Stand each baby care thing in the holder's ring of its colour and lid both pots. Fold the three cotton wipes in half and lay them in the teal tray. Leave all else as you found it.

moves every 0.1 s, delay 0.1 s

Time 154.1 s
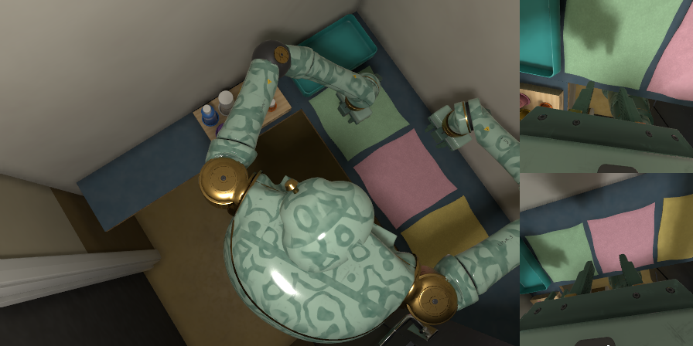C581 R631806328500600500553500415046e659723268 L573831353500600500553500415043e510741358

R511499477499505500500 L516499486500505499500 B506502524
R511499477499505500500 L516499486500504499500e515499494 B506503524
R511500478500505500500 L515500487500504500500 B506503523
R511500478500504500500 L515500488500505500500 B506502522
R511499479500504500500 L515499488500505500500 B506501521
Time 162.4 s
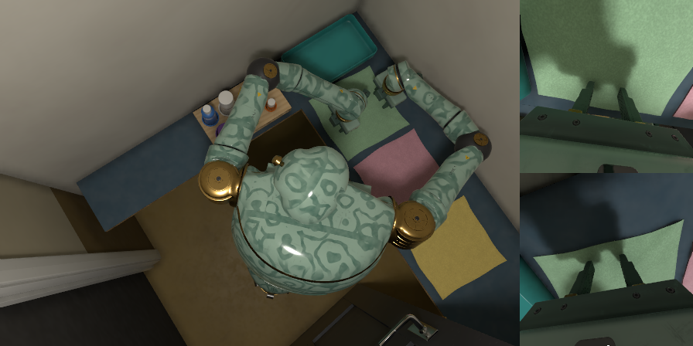C581 R610863375500600500550500414046e650792318 L572863353500600500551500414043e507778364

R500504499 L500503499
R500503499500500500497 L500503499
hold
R500503499500500501496
hold
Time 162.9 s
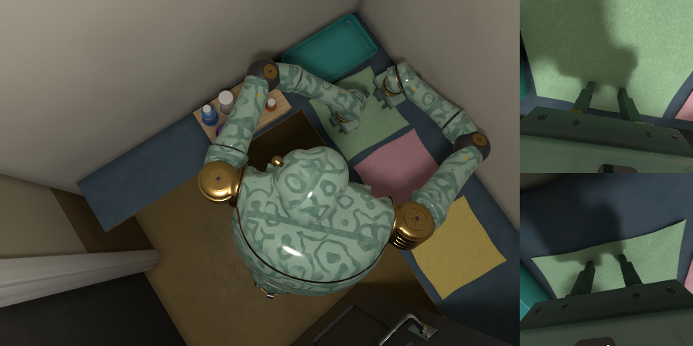C581 R610863375500600501550501413042e650792317 L572863353500600500551500414043e507778364

R499503500500500500500 L500502499
R499502500
hold
hold
R500502500500500501503
hold
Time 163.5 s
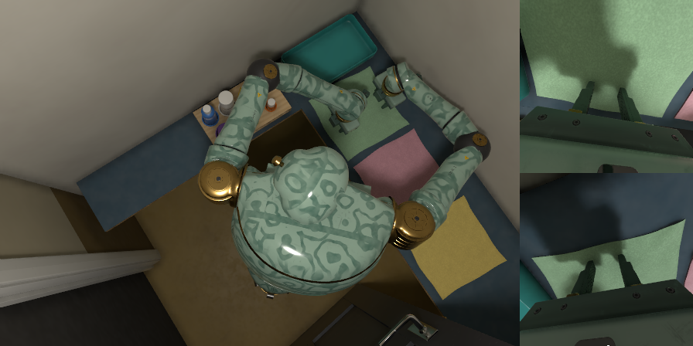C581 R610863375500600500550500413042e650792318 L572863353500600500551500414043e507778364

hold
hold
hold
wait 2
R500502499500500500492 L500502499500500500494
hold
